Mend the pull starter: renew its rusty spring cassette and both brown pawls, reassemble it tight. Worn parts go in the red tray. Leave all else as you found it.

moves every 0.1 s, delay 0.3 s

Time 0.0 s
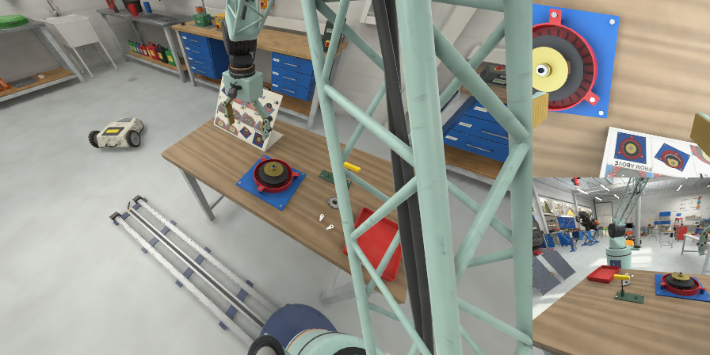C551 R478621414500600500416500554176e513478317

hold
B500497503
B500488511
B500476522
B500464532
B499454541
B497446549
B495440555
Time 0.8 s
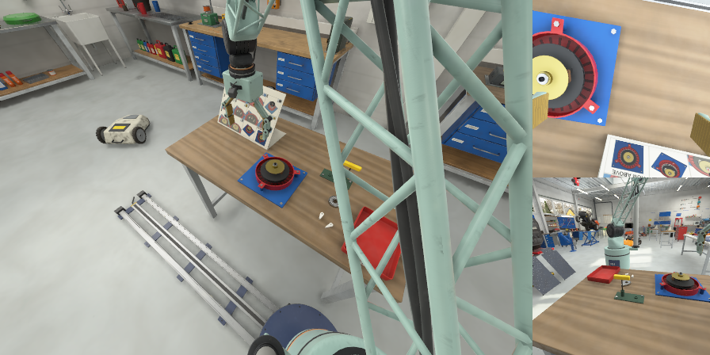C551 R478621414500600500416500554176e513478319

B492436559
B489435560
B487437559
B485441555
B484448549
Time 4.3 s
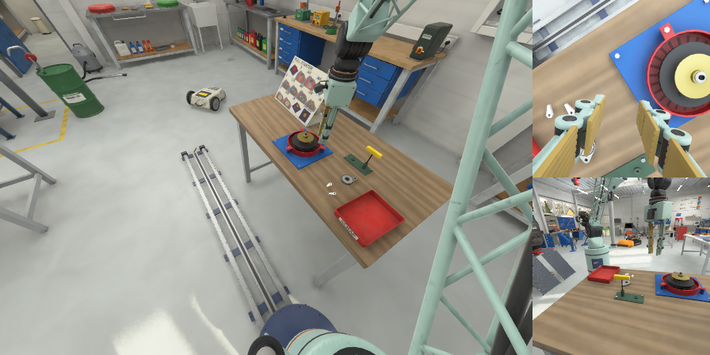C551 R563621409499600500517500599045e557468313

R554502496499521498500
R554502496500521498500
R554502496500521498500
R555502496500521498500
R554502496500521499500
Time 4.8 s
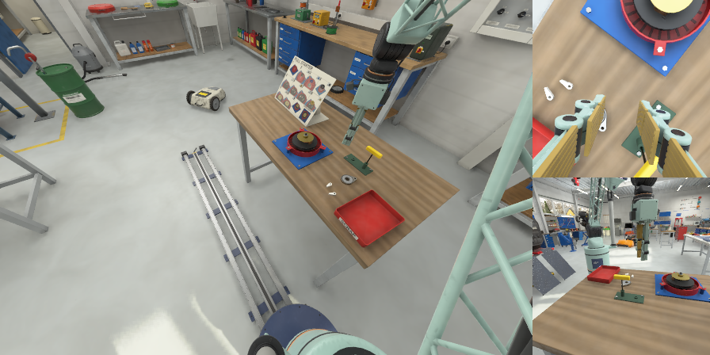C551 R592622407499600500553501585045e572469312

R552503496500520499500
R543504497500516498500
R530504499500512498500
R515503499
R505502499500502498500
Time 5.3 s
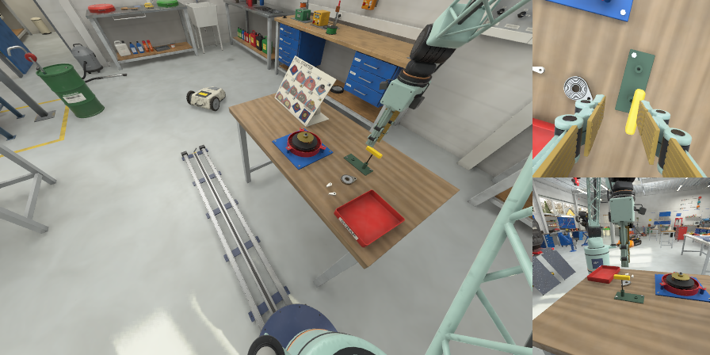C551 R620623405498600500581502559045e586473313

hold
R499499500
R500502501
R499510502500499500500
R499520502500499501500
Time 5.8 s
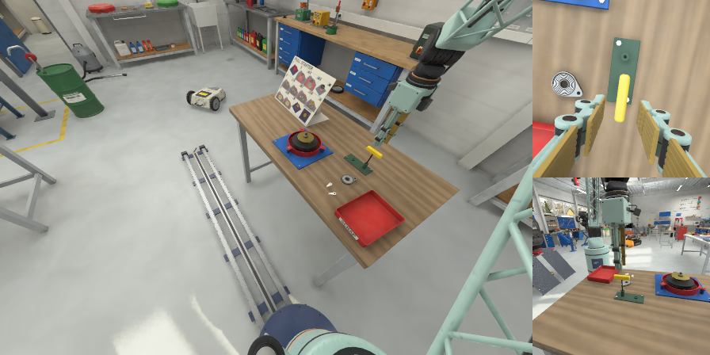C551 R626624405500600500585500552045e591474313

R499526502
R499525501499500501500
R499521500500500501500
R500518500
R500513499
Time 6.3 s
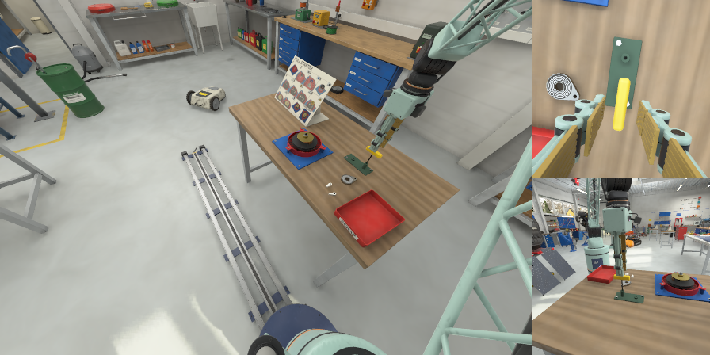C551 R625632405499600499585501553045e592477316

R500511501
R500508500
R500505500
R500502500
hold
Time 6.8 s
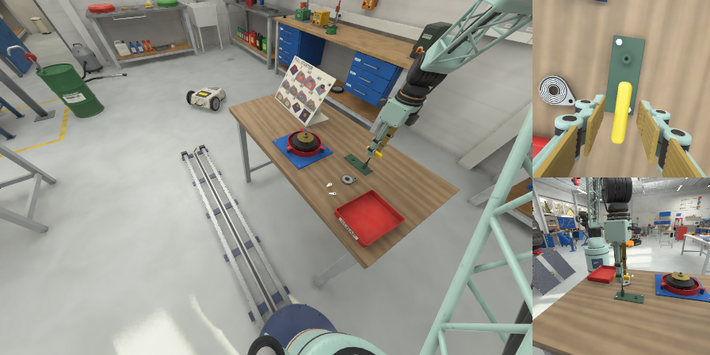C551 R625640406498600499585502553045e593481320

R500500500500500500460
R500500500500500500460
R500500500500500500460
hold
R500500500500500500463
hold
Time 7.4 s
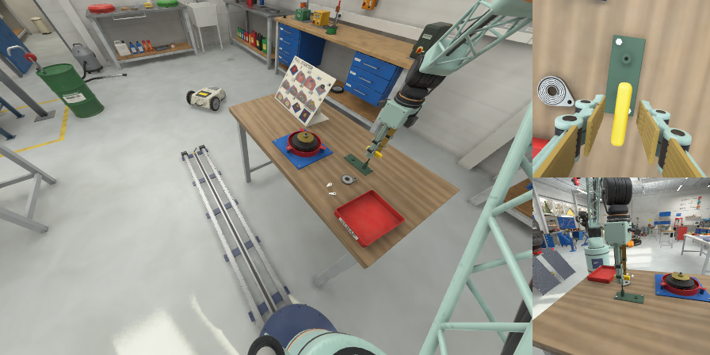C551 R625641406498600499585502553042e594482321

hold
hold
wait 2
R500497500
R500494500
R500489500
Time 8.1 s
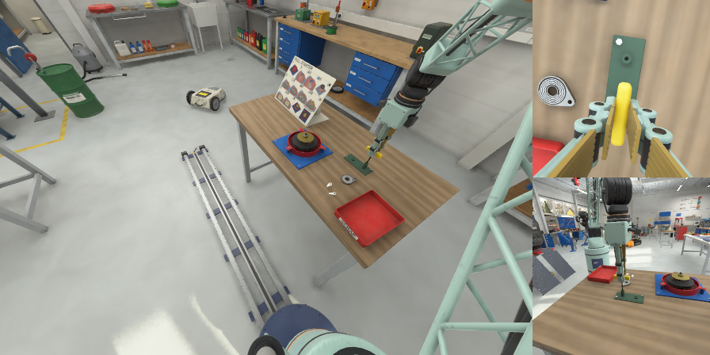C551 R625641406498600499585502553015e594482321

R500486500
R500480500
R498477501
R488475506
R475476513500499499500
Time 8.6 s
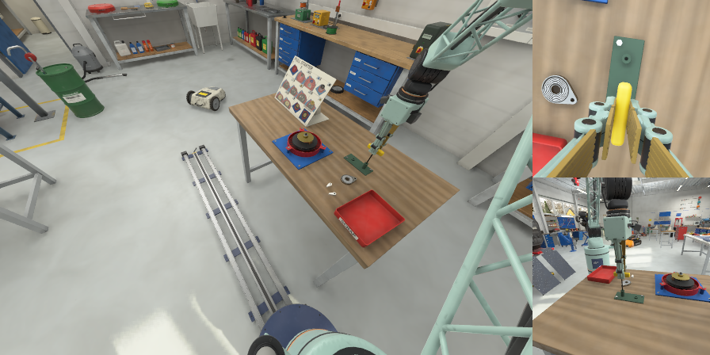C551 R625636405498600499585502553015e593480319

R464480519
R458484522500500498500
R456487524
R455489523
R455491524
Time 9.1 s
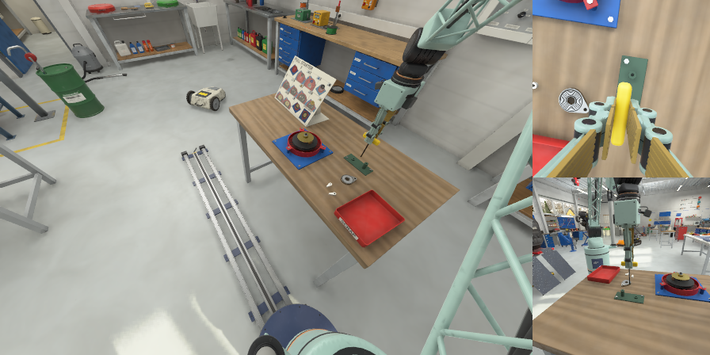C551 R614624411500600500584500554015e586476316

R455492524
R455492524
R455493523
R454494524
R454495524
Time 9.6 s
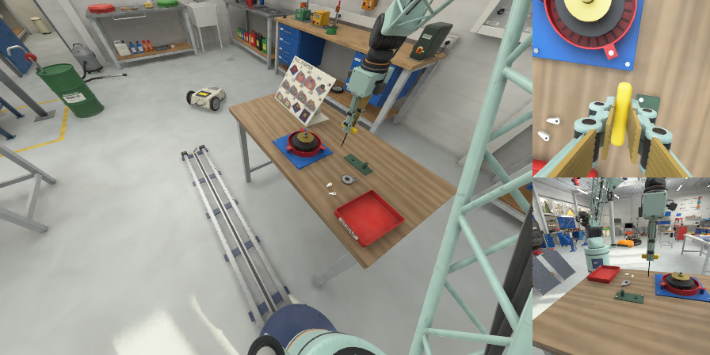C551 R590619423501600499585500553015e573477321

R454496524
R456498522
R464500519
R475501514
R487502507
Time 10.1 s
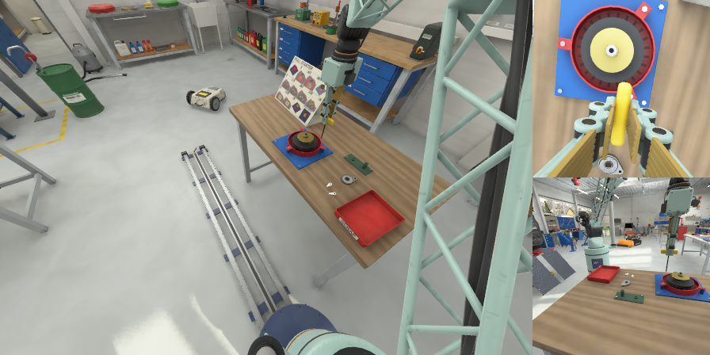C551 R566616435501600499585500553015e560482328

R496501502
hold
hold
R493501510500497500500
R486503519500494500500
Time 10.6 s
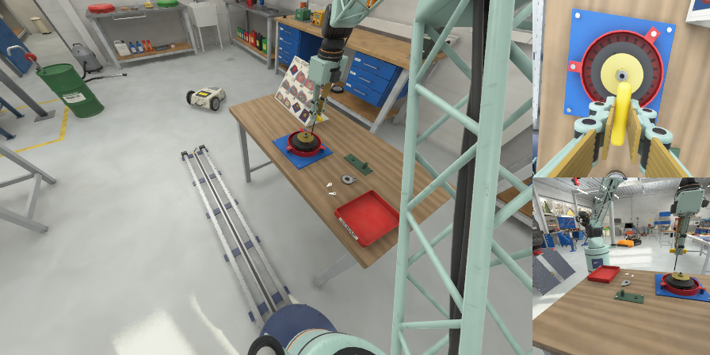C551 R557616440500600500584500554015e554485332

R485505519499494500500
R490505512500496500500
R496502506
hold
hold
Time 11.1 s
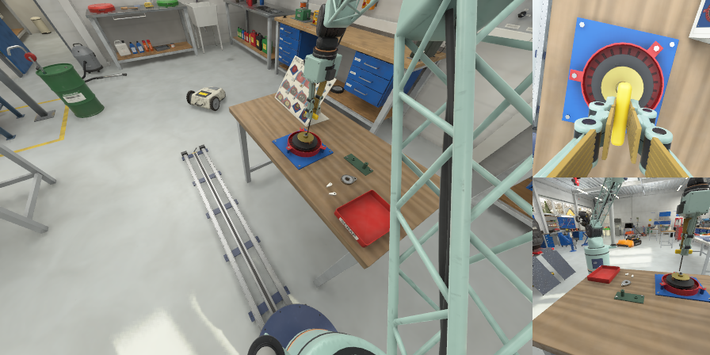C551 R552618446500600498581501559015e552490336

hold
R500500501
hold
R500503501
R500505500
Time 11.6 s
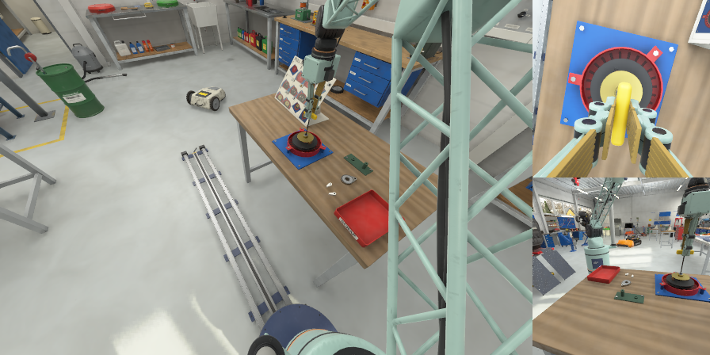C551 R552618447500600500580500560015e552491337

R500505500
R500504500
hold
hold
hold
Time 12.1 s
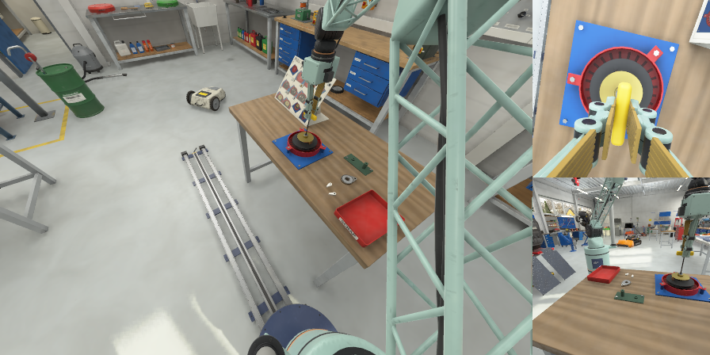C551 R552620447500600500580500560015e552491337

R500500500501483500500
R499499500501465500500
R499499500500458500500
R499499500500458500500
R500499500500458500500
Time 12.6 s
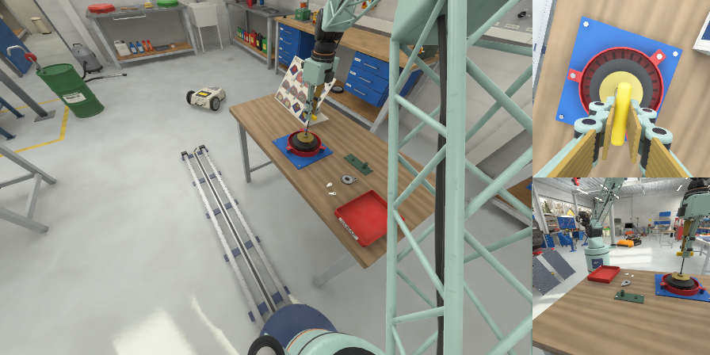C551 R551620447500600500564500577015e552491337

R500499499501458500500
R500499500501458500500
R500499500500457500500
R500499500500457500500
R500499500501458500500
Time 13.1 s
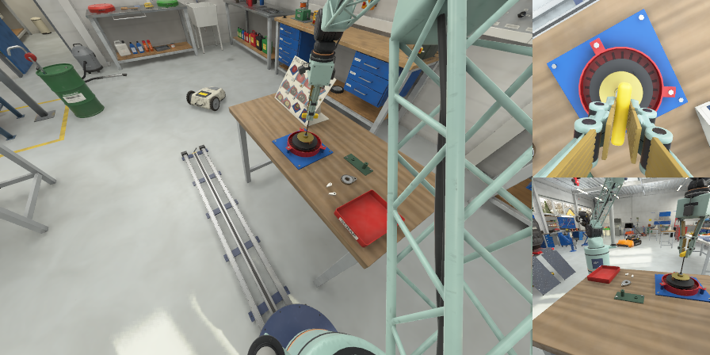C551 R551620447500600500499500600015e552491337

R500499500501458500500
R500499500501458500500
R500499500500458500500
R500499500501458500500
R501499500501458500500
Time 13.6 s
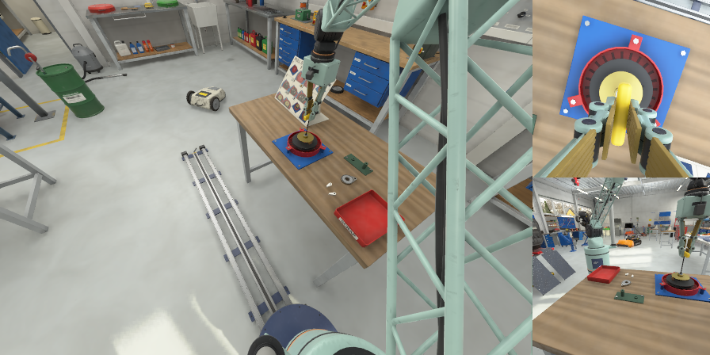C551 R551620446500600500429500571015e552491337

R501499500501458500500
R501499500501458500500
R500499501501458500500
R500499501501458500500
R500499501501458500500
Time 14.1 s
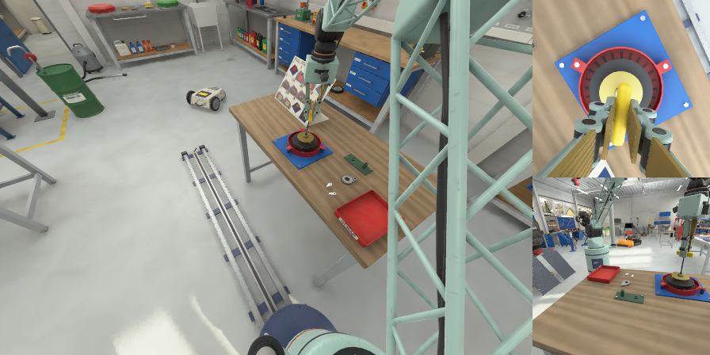C551 R552620446500600500400500501015e552491337

R500499501501458500500
R500499501501458500500
R500499501501458500500
R500499501501457500500
R500499501501458500500
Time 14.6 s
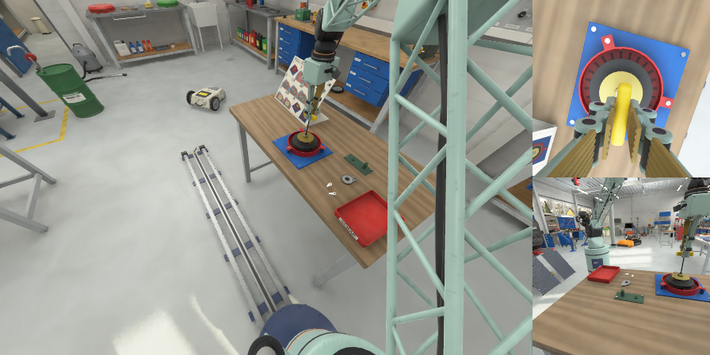C551 R552620446500600499427500431015e552491337

R500499501501458500500
R500499501501458501500
R500499501501458501500
R500499500501458500500
R499499500501458500500
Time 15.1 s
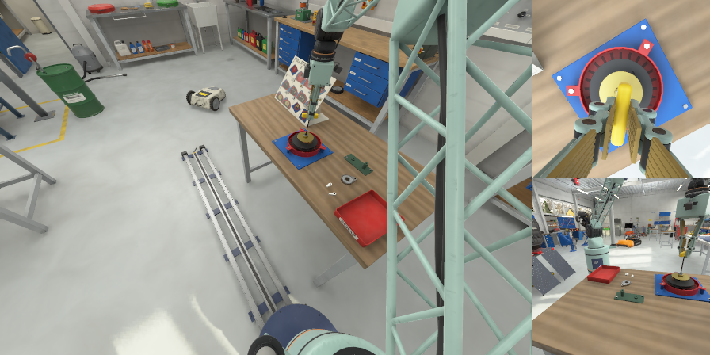C551 R552620447500600500497500400015e552491337

R499499501501458500500
R500499501500458501500
R500499501501458501500
R500499500501458501500
R499499500501459500500
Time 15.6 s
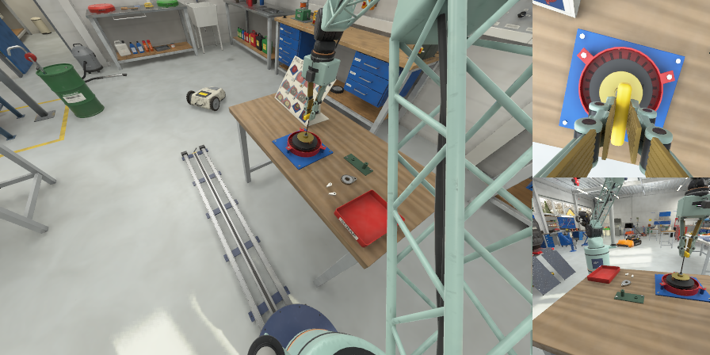C551 R552620447501600500568499426015e552491337

hold
R499499500500498500500
R500499500500506500500
R500498500501504501500
R500497500501501501500
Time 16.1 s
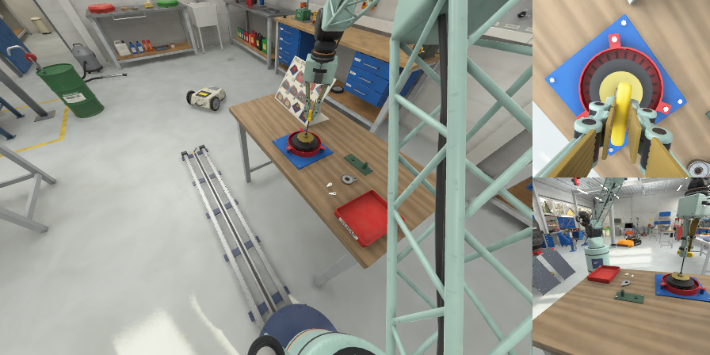C551 R552620447500600500597500476015e552491337

R500495500
hold
hold
hold
R500499500
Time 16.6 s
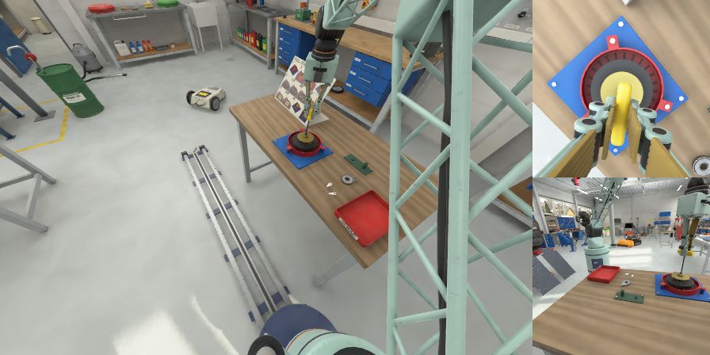C551 R552618447500600501596501472015e552490336

R500497500
R500496500
R502496499499502500500
R514495492499513500500
R528494484500525500500
R538495478500533501500
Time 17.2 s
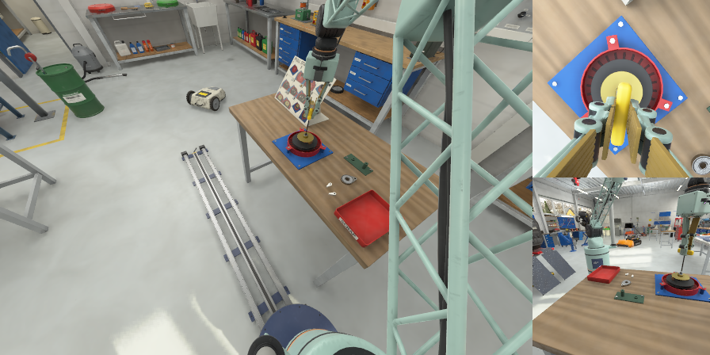C551 R552617447500600501596501471015e552490336

R541499475500536500500
R543503475499537500500
R543504474499537499500
R543505475499537499500
R542506474498537499500
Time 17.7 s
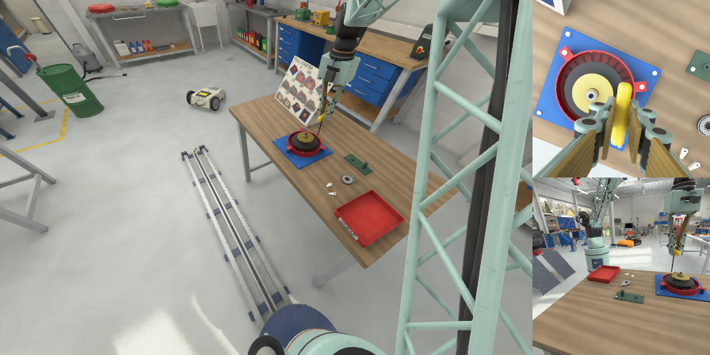C551 R570616436499600501564501423015e562482329

R543507474498537499500
R543507475499537499500
R542508475499537499500
R542509475499537499500
R542510475499537499500
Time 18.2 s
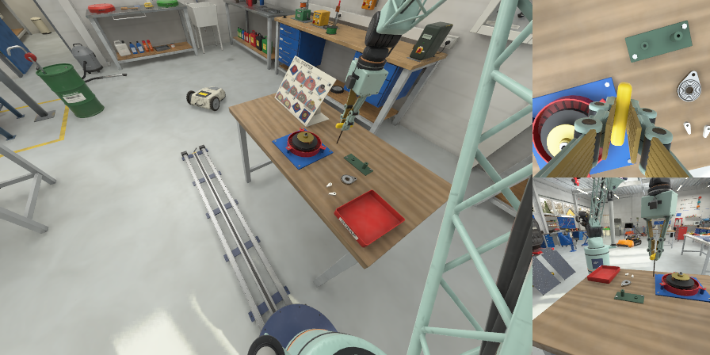C551 R591619425499600501508501400015e571478323

R542510475499537499500
R541512475499537499500
R539515476499536499500
R531515482499530499500
R521513488499522499500
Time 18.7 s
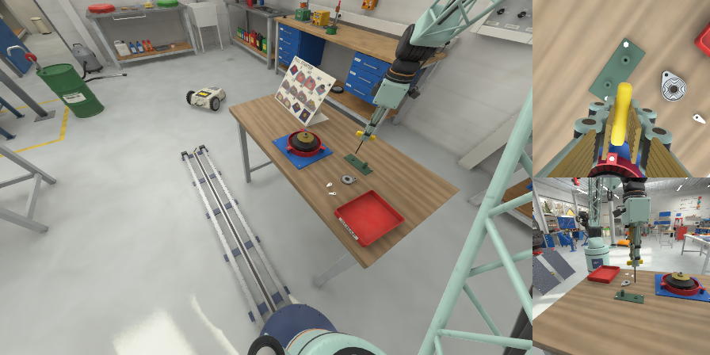C551 R613624412499600501443500418015e583476317

R510508494499511499500
hold
R499500500500500499500
hold
hold
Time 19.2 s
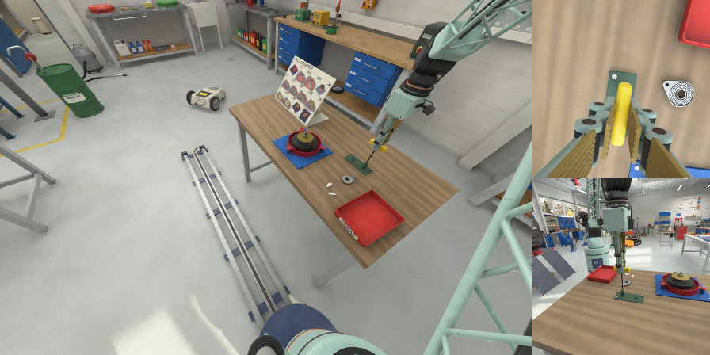C551 R625631405499600500415499447015e591477316

R501501500
R501504500
R501509500
R500512499
R500514500
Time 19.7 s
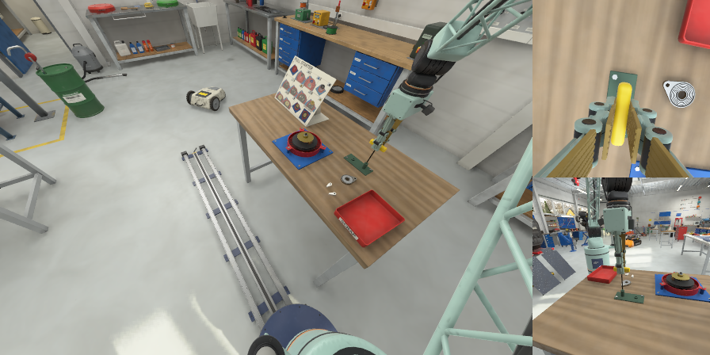C551 R625631405500600500415500447015e591477316

R500514500
R500513500
R500511500
R500508500
R500506500
